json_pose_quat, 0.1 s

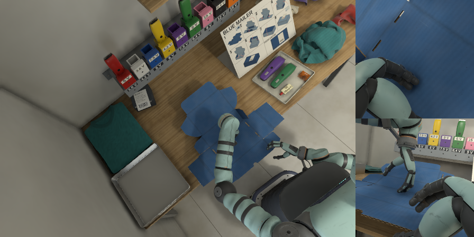R 325 -3 23, 34 70 -63, 88 0 47, 43, tips 13 11 104, 18 67 105, 3 68 106. L 502 123 33, -1 55 -84, 0 84 55, 62, tips 13 0 104, 18 -74 106, 3 -76 105. Base. Camera 245 323 1268, 38 -5 -92, -56 -81 -19
{"right": {"position": [0.325, -0.003, 0.023], "rotation": [0.098, -0.570, -0.701, -0.417], "gripper": 0.043, "thumb": [0.013, 0.011, 0.104], "index": [0.018, 0.067, 0.105], "middle": [0.003, 0.068, 0.106]}, "left": {"position": [0.502, 0.123, 0.033], "rotation": [0.002, 0.003, -0.959, -0.284], "gripper": 0.062, "thumb": [0.013, 0.000, 0.104], "index": [0.018, -0.074, 0.106], "middle": [0.003, -0.076, 0.105]}, "base": [0.000, 0.000, 0.000]}

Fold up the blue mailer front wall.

{"right": {"position": [0.326, -0.003, 0.023], "rotation": [0.099, -0.570, -0.701, -0.417]}, "left": {"position": [0.502, 0.128, 0.024], "rotation": [0.002, 0.003, -0.955, -0.297], "gripper": 0.071, "thumb": [0.013, -0.001, 0.104], "index": [0.018, -0.087, 0.104], "middle": [0.003, -0.083, 0.105]}}
